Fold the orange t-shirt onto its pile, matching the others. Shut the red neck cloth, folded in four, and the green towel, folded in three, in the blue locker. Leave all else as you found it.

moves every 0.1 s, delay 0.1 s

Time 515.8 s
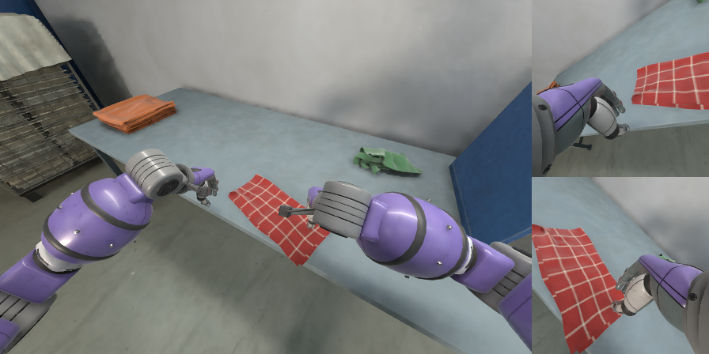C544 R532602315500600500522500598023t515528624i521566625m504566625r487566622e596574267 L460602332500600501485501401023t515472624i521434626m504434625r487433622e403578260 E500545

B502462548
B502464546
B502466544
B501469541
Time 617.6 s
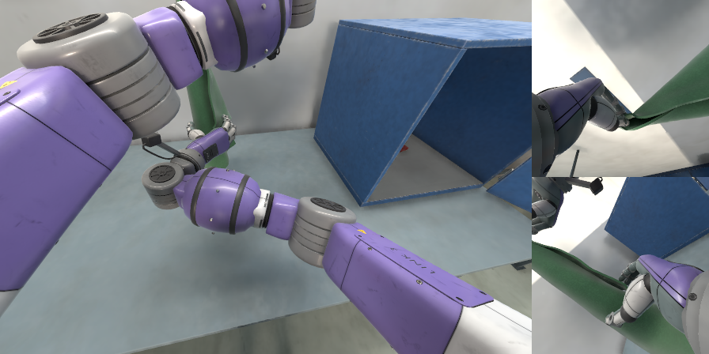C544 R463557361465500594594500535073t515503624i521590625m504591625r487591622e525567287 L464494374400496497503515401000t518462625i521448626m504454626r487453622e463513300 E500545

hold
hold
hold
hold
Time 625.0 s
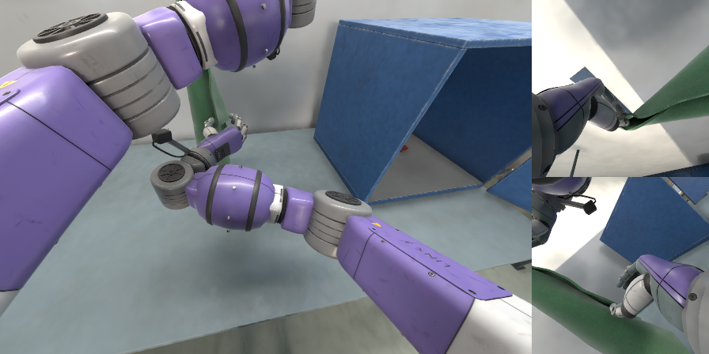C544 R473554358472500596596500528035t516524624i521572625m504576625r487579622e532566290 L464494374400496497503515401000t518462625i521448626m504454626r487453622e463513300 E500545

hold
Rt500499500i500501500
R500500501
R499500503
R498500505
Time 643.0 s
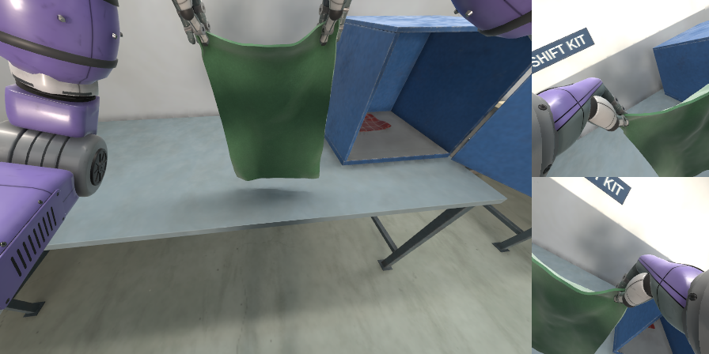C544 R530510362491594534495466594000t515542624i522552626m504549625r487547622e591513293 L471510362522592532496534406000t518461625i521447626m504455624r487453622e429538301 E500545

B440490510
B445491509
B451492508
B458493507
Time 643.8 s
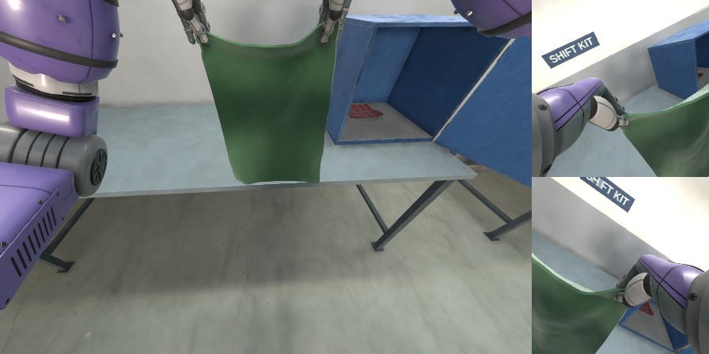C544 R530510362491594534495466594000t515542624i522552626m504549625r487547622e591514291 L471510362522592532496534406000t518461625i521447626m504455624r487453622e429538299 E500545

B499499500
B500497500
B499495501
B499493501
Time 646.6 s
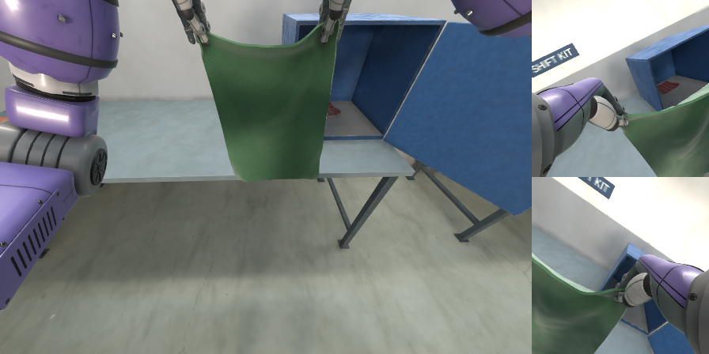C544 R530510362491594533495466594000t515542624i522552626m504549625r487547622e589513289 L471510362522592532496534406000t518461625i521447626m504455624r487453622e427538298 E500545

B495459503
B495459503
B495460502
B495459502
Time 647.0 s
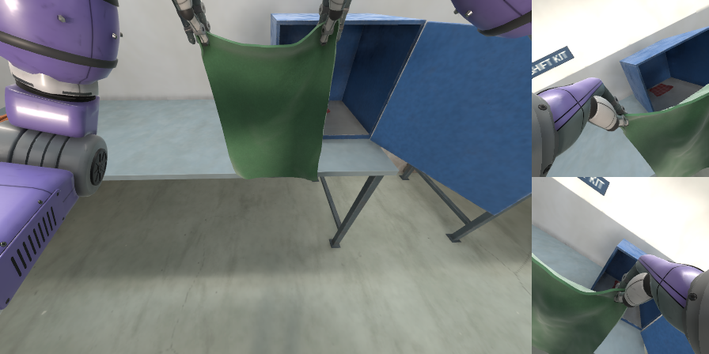C544 R530510362491594533495466594000t515542624i522552626m504549625r487547622e589513289 L471510362522592532496534406000t518461625i521447626m504455624r487453622e427538298 E500545

B495459503
B495461503
B495460503
B495461502
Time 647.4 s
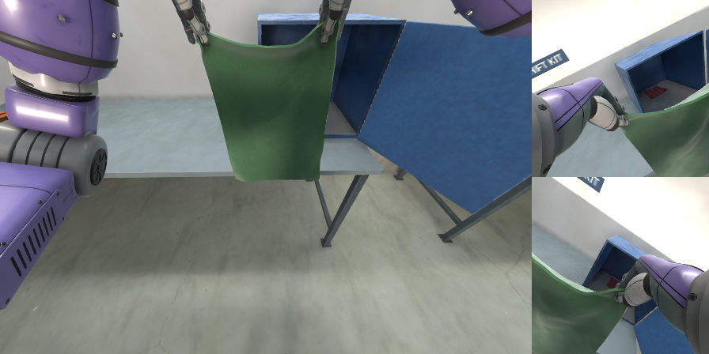C544 R530510362491594533495466594000t515542624i522552626m504549625r487547622e589513289 L471510362522592532496534406000t518461625i521447626m504455624r487453622e427538298 E500545

B495462502
B495463502
B496464502
B496465502
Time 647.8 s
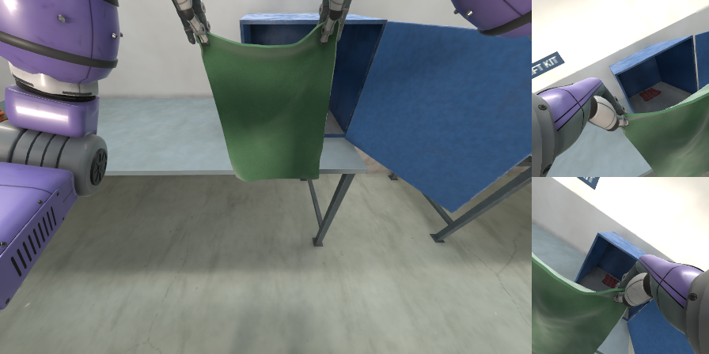C544 R530510362491594533495466594000t515542624i522552626m504549625r487547622e589513289 L471510362522592532496534406000t518461625i521447626m504455624r487453622e427538298 E500545

B496466503
B496467503
B496468502
B496470501
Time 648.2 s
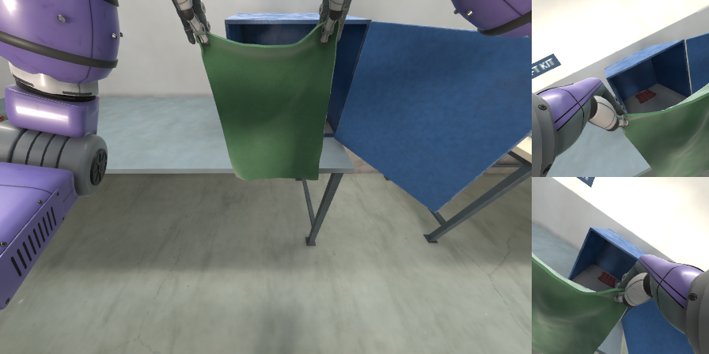C544 R530510362491594533495466594000t515542624i522552626m504549625r487547622e589513289 L471510362522592532496534406000t518461625i521447626m504455624r487453622e427538298 E500545

B496471501
B496473502
B497475502
B497476502
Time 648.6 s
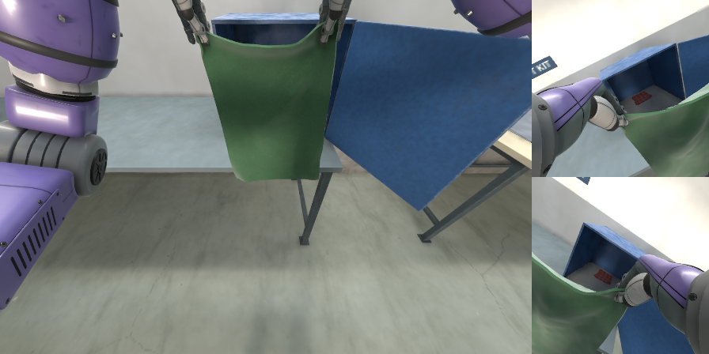C544 R530510362491594533495466594000t515542624i522552626m504549625r487547622e590513289 L471510362522592532496534406000t518461625i521447626m504455624r487453622e427538297 E500545

B497478501
B498480501
B498482501
B498483501
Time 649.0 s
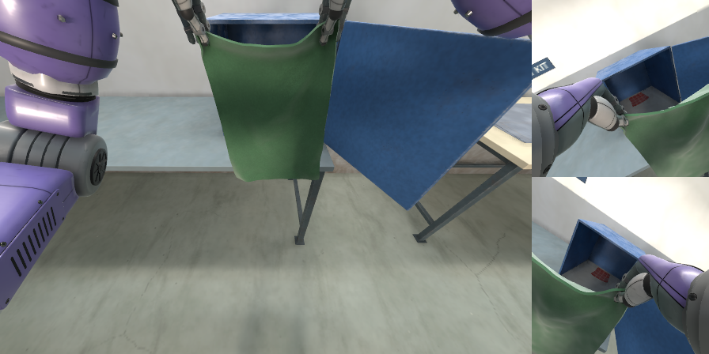C544 R530510362491594534495466594000t515542624i522552626m504549625r487547622e590513289 L471510362522592532496534406000t518461625i521447626m504455624r487453622e428538297 E500545

B498486501
B498488501
B499490501
B499492501
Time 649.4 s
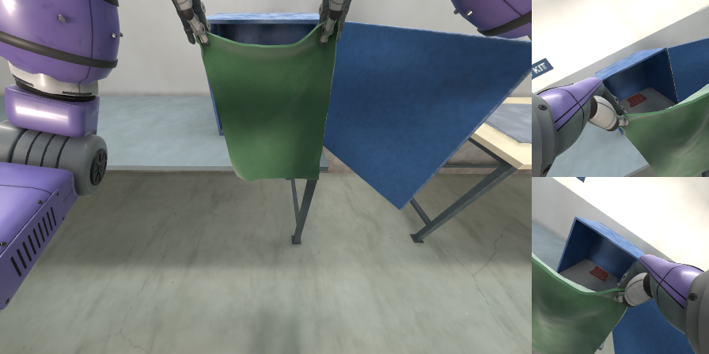C544 R530510362491594533495466594000t515542624i522552626m504549625r487547622e590513289 L471510362522592532496534406000t518461625i521447626m504455624r487453622e428538297 E500545

B499494500
B500496500
hold
hold
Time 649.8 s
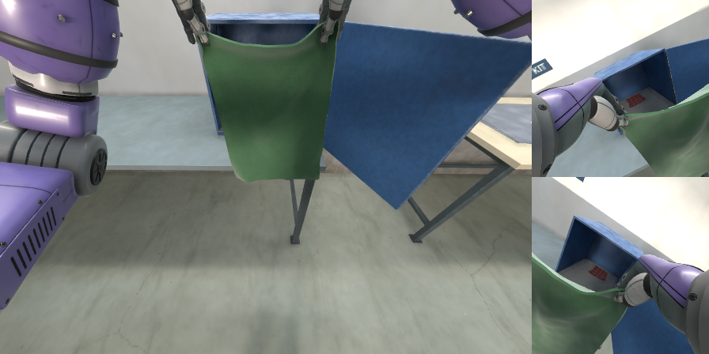C544 R530510362491594534495466594000t515542624i522552626m504549625r487547622e591513289 L471510362522592532496534406000t518461625i521447626m504455624r487453622e429538297 E500545

hold
hold
hold
hold
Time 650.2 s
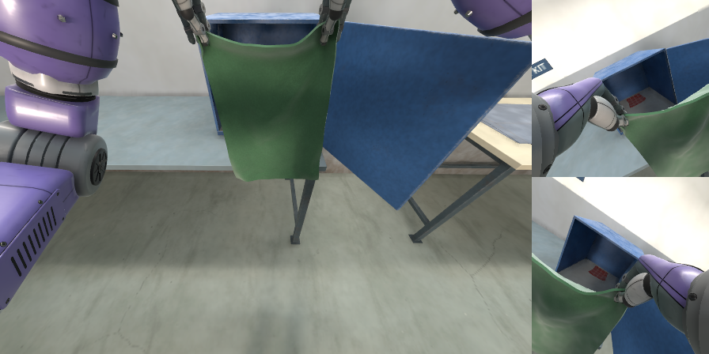C544 R530510362491594533495466594000t515542624i522552626m504549625r487547622e591513289 L471510362522592532496534406000t518461625i521447626m504455624r487453622e429538297 E500545

hold
hold
hold
hold
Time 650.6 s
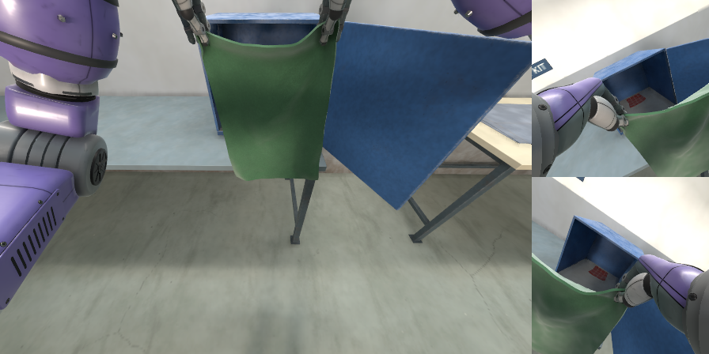C544 R530510362491594533495466594000t515542624i522552626m504549625r487547622e591513289 L471510362522592532496534406000t518461625i521447626m504455624r487453622e429538297 E500545

hold
hold
hold
hold
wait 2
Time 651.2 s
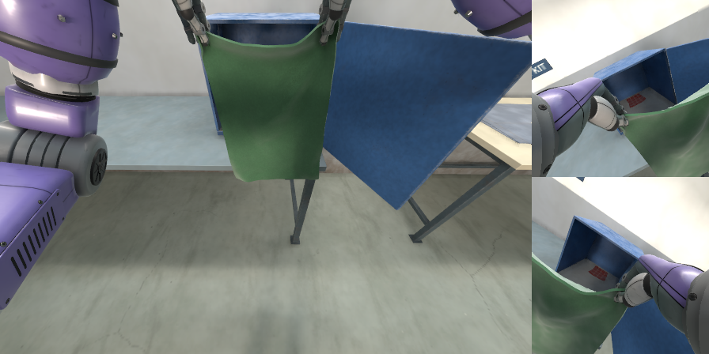C544 R530510362491594533495466594000t515542624i522552626m504549625r487547622e591513289 L471510362522592532496534406000t518461625i521447626m504455624r487453622e429538297 E500545

hold
hold
hold
R500508501499501500500 L500508501499499501500
R500518503499502499500 L500518503499497502500
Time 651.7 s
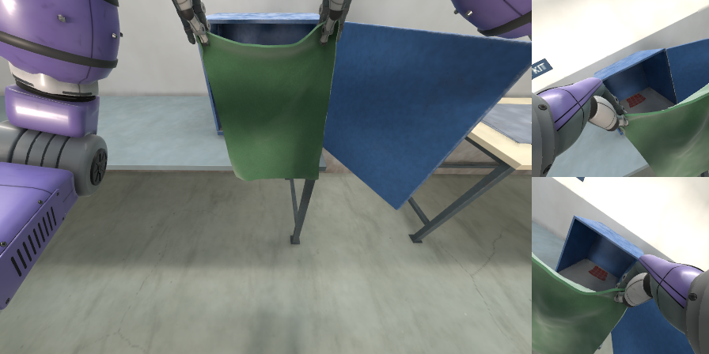C544 R530510362491594533495466594000t515542624i522552626m504549625r487547622e591513289 L471510362522592532496534406000t518461625i521447626m504455624r487453622e429538297 E500545

R500529505498503499500 L500529506498496502500
R501536506497504499500 L500536507497495503500
R501539506497505498500 L500539507497494503500
R501540506498505498500 L500540507497494503500
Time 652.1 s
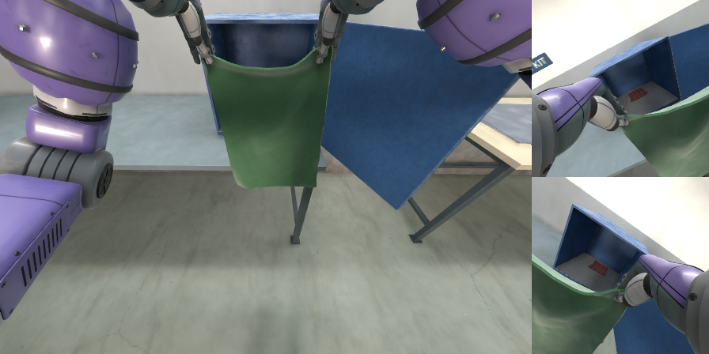C544 R530522363494595531499469595000t515542624i522552626m504549625r487547622e591519290 L470522364517594530500531405000t518461625i522447626m504455624r487453622e428544296 E500545

R500540506498505498500e499514502 L500539507497495503500
R500541506497505499500e498513502 L500541507497495504500i496530484
R500540506497505499500e496515503 L500541507497494504500
R501540506497505498500e496516503 L500540508497494504500
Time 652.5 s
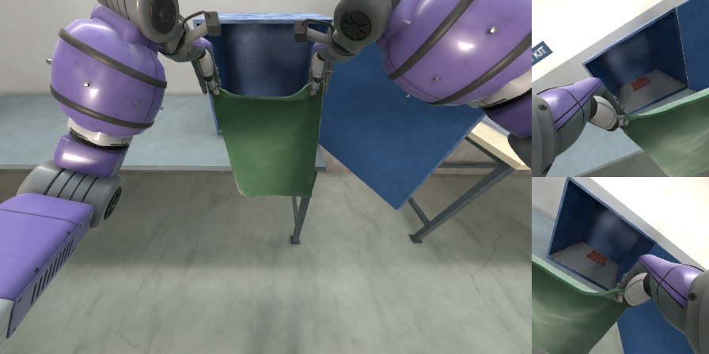C544 R531540366499596528505472596000t515542624i522552626m504549625r487547622e591525291 L470539367510596527506527404000t517461625i522447626m504455624r487453622e428553293 E500545

R501540506497505498500e495516503 L500540507497494504500
R500539506497505499500e494516503 L500539507498494503500
R500540506497505499500e493516503 L500540507498495503500
R501541506498505498500e492517503 L500541507497495504500
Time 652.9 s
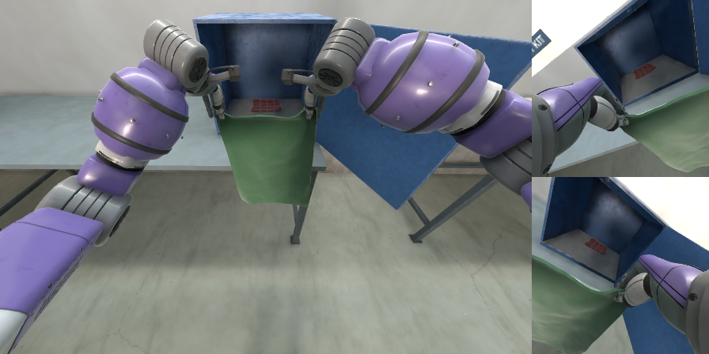C544 R531557368502597523512477596000t515542624i522552626m504549625r487547622e589532292 L470557370503597524514523404000t518461625i522447626m504455625r487453622e429561291 E500545

R501540507498505498500e491516503 L500540508497494504500
R501539506497505498500e490515503 L500539508497494503500
R501540506497505498500e489516503 L500540507497494503500
R500539506498505499500e489516503 L500539507497494504500
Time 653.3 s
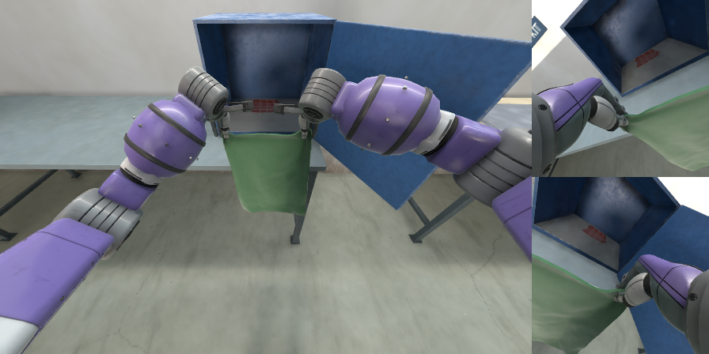C544 R532574371506598519519480596000t515542624i522552626m504549625r487547622e585539293 L470574373496598519520520404000t518461625i522448626m504455625r487453622e432566289 E500545

R501532505498504499500 L500532506498496503500
R501522503499503499500 L500522504499497502500
R501511502 L499512502
L499503500
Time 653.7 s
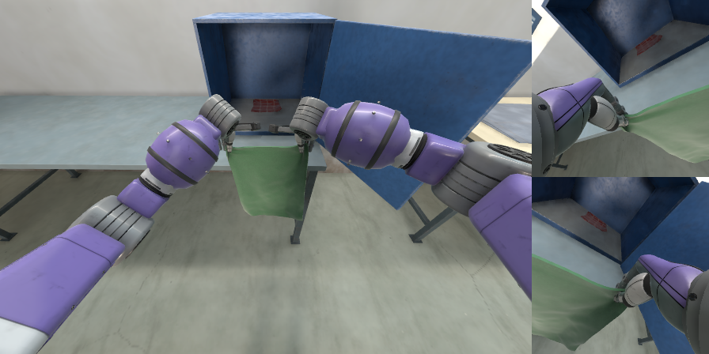C544 R532588373509598516524483595000t515542624i522552626m504549625r487547622e581545294 L470588375491598515526517405000t517461625i522448626m504455625r487453622e436570288 E500545

R500500500
hold
hold
hold
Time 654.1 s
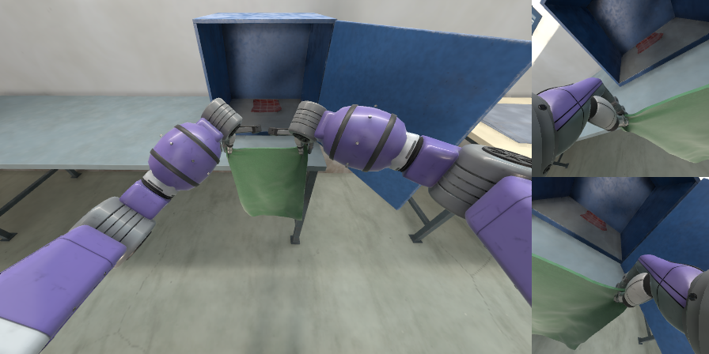C544 R532589373509598516524482595000t515542624i522552626m504549625r487547622e581546294 L469589375490598515526518405000t517461625i522448626m504455625r487453622e436570288 E500545

hold
hold
hold
hold
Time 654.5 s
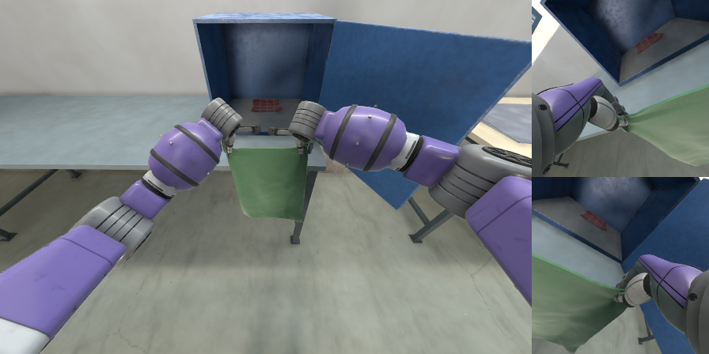C544 R532589373509598516524482595000t515542624i522552626m504549625r487547622e581546294 L469589375490598515526518405000t517461625i522448626m504455625r487453622e436570288 E500545

hold
hold
hold
hold
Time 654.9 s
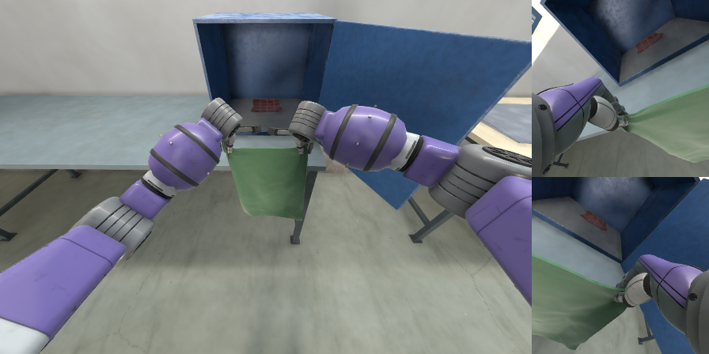C544 R532589373509598516524482595000t515542624i522552626m504549625r487547622e581546294 L469589375490598515526518405000t517461625i522448626m504455625r487453622e436570288 E500545

hold
hold
hold
hold
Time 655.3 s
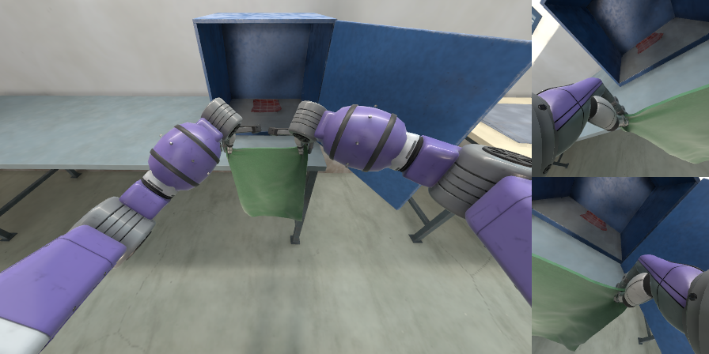C544 R532589373509598516524482595000t515542624i522552626m504549625r487547622e581546294 L469589375490598515526518405000t517461625i522448626m504455625r487453622e436570288 E500545

hold
hold
hold
Le512509496
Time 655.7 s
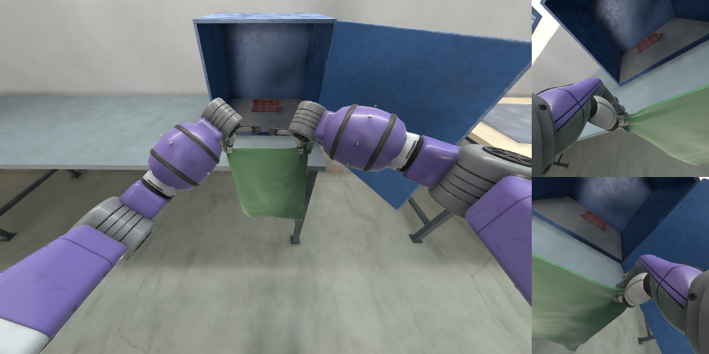C544 R532589373509598516524482595000t515542624i522552626m504549625r487547622e581546294 L469589375490598515526518405000t517461625i522448626m504455625r487453622e436570288 E500545

Le524518493
L500501500e529519491
Le529517492
Le530513492
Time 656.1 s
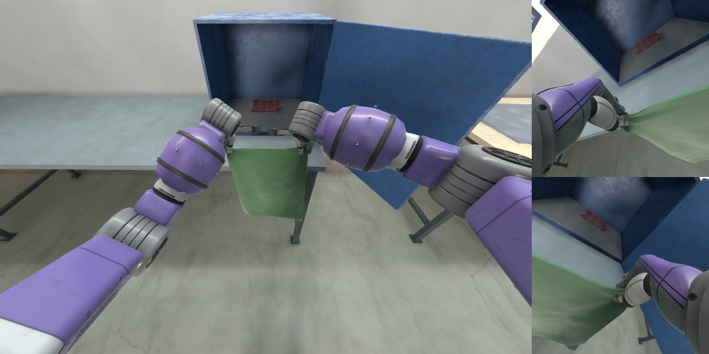C544 R532589373509598516524482595000t515542624i522552626m504549625r487547622e581546294 L469589375491598515526517405000t517461625i522448626m504455625r487453622e444576285 E500545

Le532511492
Le533508492
Le523505495
hold
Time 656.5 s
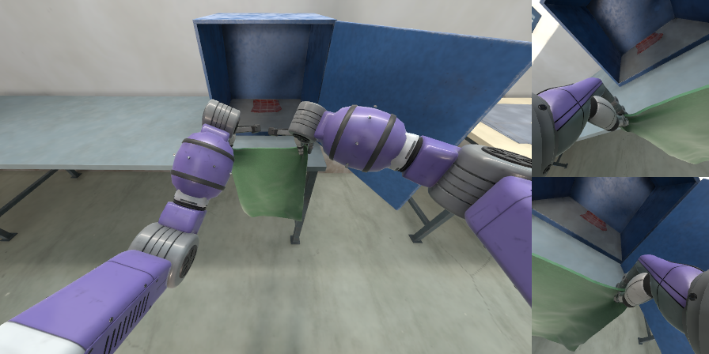C544 R532589373509598516524482595000t515542624i522552626m504549625r487547622e581546294 L469589375491598515526517405000t517461625i522448626m504455625r487453622e458581282 E500545

hold
hold
hold
hold
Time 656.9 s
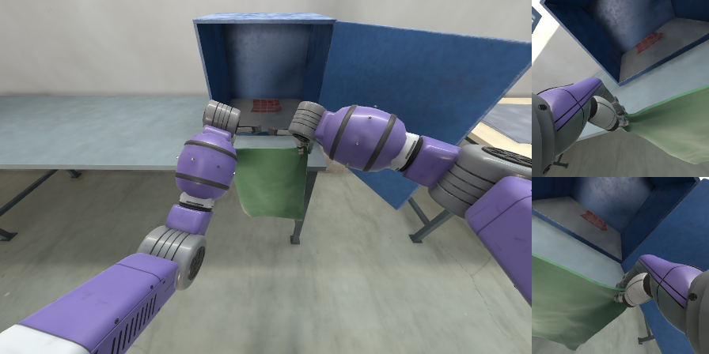C544 R532589373509598516524482595000t515542624i522552626m504549625r487547622e581546294 L469589375490598515526517405000t517461625i522448626m504455625r487453622e460581281 E500545

hold
Re498505500
Re495518497
R500500500e492529495
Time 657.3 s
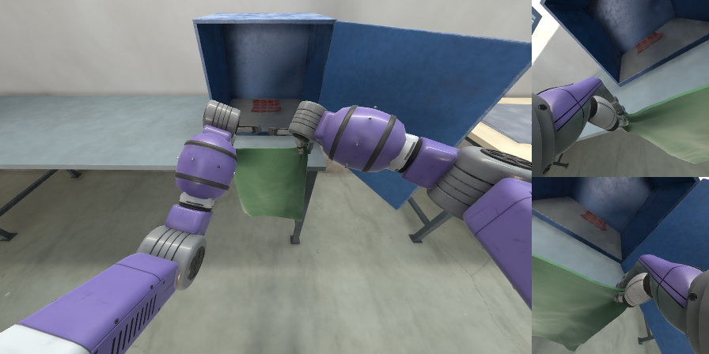C544 R532589373509598516524482595000t515542624i522552626m504549625r487547622e581546294 L469589375490598515526517405000t517461625i522448626m504455625r487453622e460581281 E500545

Re489532493
Re486532493
Re483530492
Re480530492
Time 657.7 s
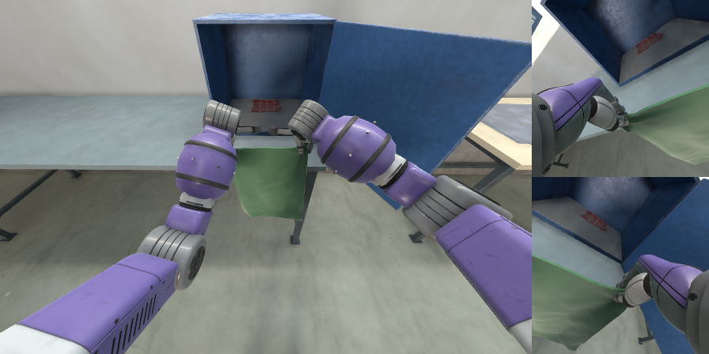C544 R532589373509598516524483595000t515542624i522552626m504549625r487547622e576559291 L469589375490598515526518405000t517461625i522448626m504455625r487453622e460581281 E500545

Re478528492
Re476525492
Re472524491
Re470521491
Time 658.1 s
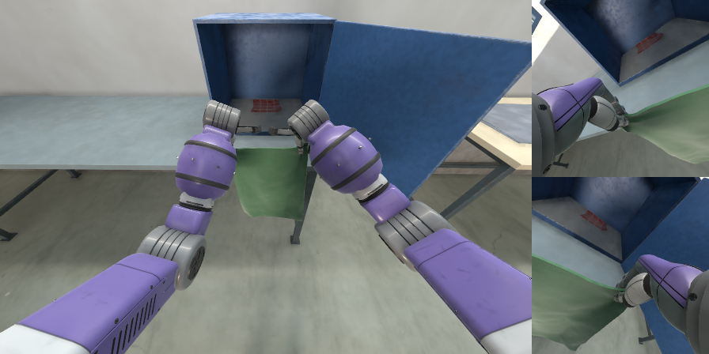C544 R532589373509598516524483595000t515542624i522552626m504549625r487547622e567572287 L469589375490598515526518405000t517461625i522448626m504455625r487453622e460581281 E500545

R500500500e468519491
Re465516491
Re464513491
R500500500e475507494
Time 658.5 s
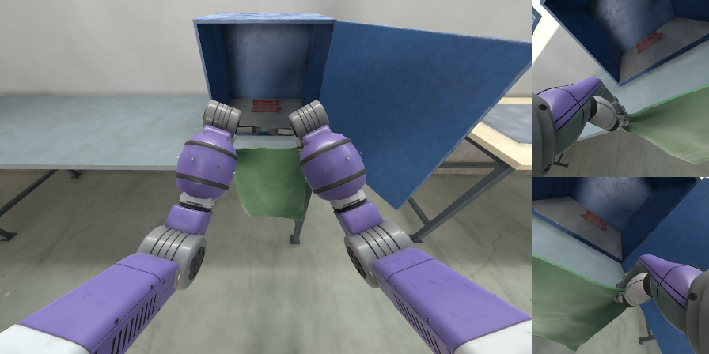C544 R532589373508598516524483595000t515542624i522552626m504549625r487547622e553580283 L469589375490598515526517405000t517461625i522448626m504455625r487453622e460581281 E500545

Re489503497
hold
hold
hold
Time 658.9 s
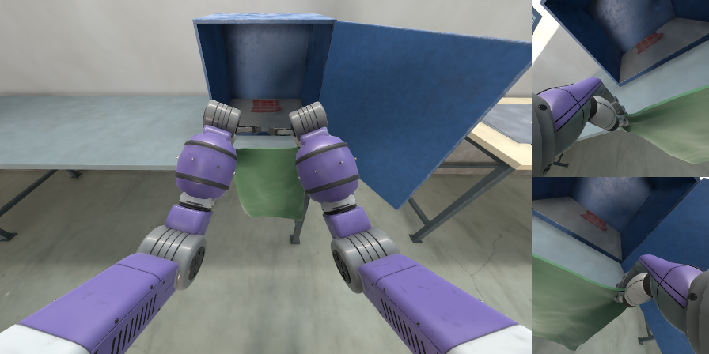C544 R532589373509598516524482595000t515542624i522552626m504549625r487547622e547582281 L469589375490598515526518405000t517461625i522448626m504455625r487453622e460581281 E500545

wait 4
R500500505 L500500505
R500500511e504491508 L500500511e496492508
R500500517e508485513 L500500517e491486512
R500500522e508480516 L500501522e490482515
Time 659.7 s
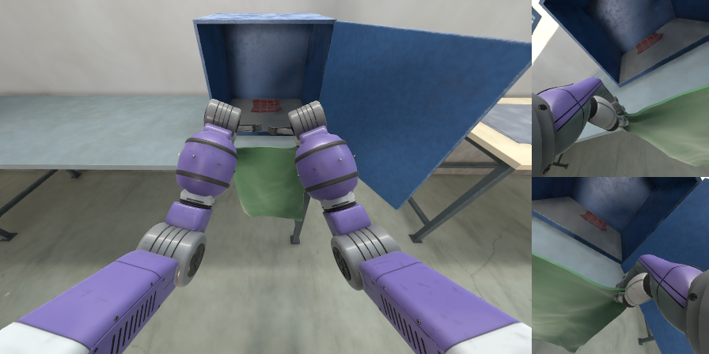C544 R532589376509598516524482595000t515542624i522552626m504549625r487547622e547580283 L470589378490598516526518405000t517461625i522448626m504455625r487453622e459579283 E500545

R500499524e506478517 L499500524e493479516
R501499525500501500500e501478516 L499500525e498478516
R500500524 L500500524
R499500524500500500500 L500500524
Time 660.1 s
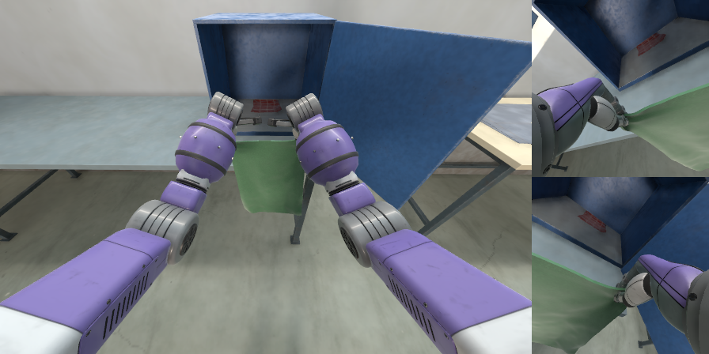C544 R532589385510598515525483595000t515542624i522552626m504549625r487547622e550572290 L469589387490598515526517405000t517461625i522448626m504455625r487453622e457571290 E500545

R500499520 L500500519
R500499514 L500500513
L500500507e499490505
R500499502
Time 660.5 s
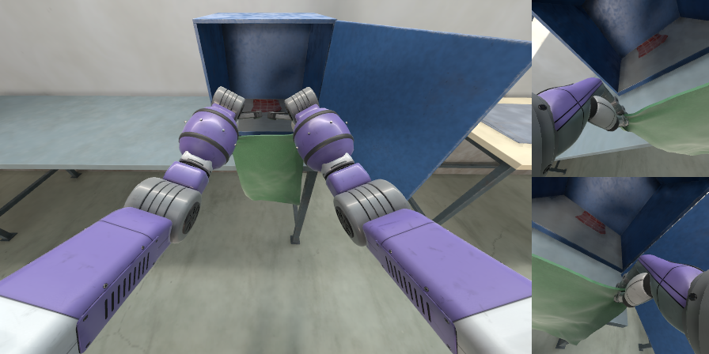C544 R532589394510598515525483595000t515542624i522552626m504549625r487547622e546563294 L469589396490598515526517405000t517461625i522448626m504455625r487453622e459562294 E500545

hold
R500500500500500499500
R500500500
hold
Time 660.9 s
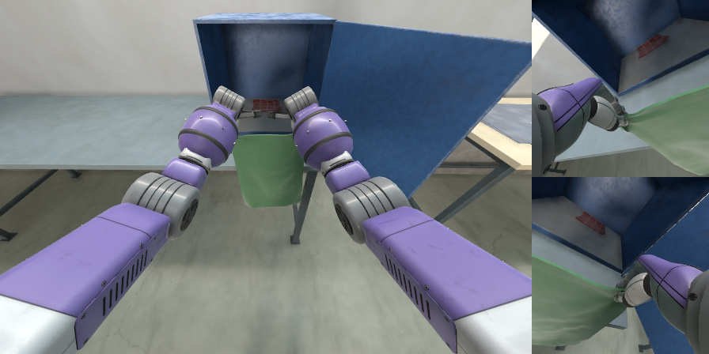C544 R531589394510598515525483595000t515542624i522552626m504549625r487547622e546563294 L469589396490598515526517405000t517461625i522448626m504455625r487453622e458561295 E500545

hold
hold
hold
hold
